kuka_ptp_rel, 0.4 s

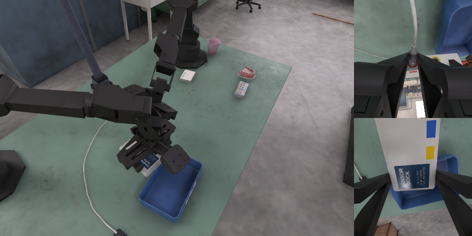R joints 43 32 64 1 85 43, 426 -123 111, -3 0 -100, 1 100 0, 62. L joints 58 31 74 17 42 -42, 346 -67 110, 12 -57 -81, 99 3 13, 12. Camera 665 -290 608, -44 50 -75, 74 67 2

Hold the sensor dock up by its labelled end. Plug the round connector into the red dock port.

R: PTP_REL {A1 -0.06, A2 -0.03, A3 0.04, A4 -0.03, A5 0.11, A6 -0.23}
R: GRIP(56.0)
L: PTP_REL {A1 0.07, A2 0.25, A3 -0.36, A4 0.13, A5 -0.05, A6 -0.15}
L: GRIP(1.7)
